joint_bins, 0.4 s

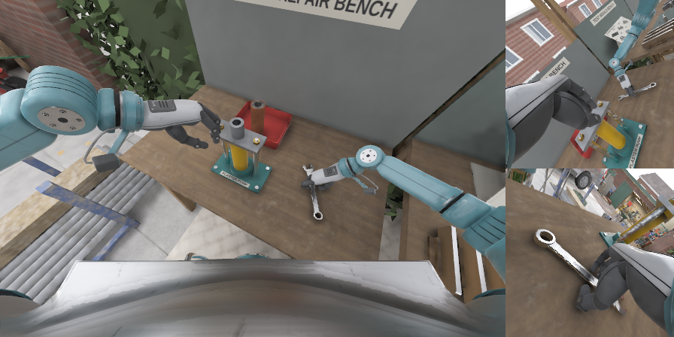R joints 36 51 -53 87 99 -58 -79, 407 -233 -1, 1 8 -100, 2 100 8, 21, tips 17 22 107, 17 72 108, 6 44 75. L joints 62 62 -53 136 79 -48 6, 386 100 300, 15 -32 -94, -41 84 -35, 13, tips 15 -33 125, 21 -61 126, 4 -61 125. Torso joints 332. Base. Head 0 58. Camera 128 0 594, 53 0 -85, 0 -100 0

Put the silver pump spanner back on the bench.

128 128 128 128 128 128 128 54 128 128 128 128 128 128 128 128 128 120 173 149 108 188 143 79 34 128 128 128 128 128 128 128 128 128 128 128 128 128 128 128
